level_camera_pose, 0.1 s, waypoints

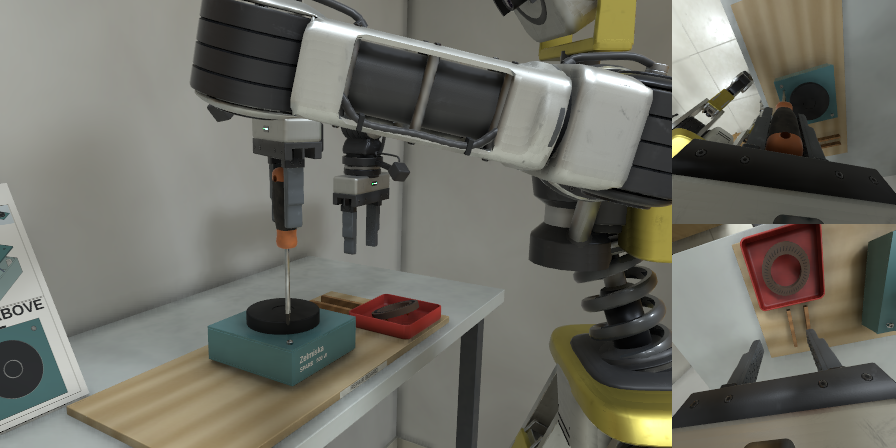R 45 235 1019, 0 100 1, -56 0 -83, 60. L -61 134 735, 1 100 0, -45 0 89, 33. Base. Camera 368, 0 19 98, 100 0 0
R511559505500600501444500417060 L485533434501600500455500589033 B500500500

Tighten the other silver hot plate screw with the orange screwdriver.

L484531436500600500435500576023
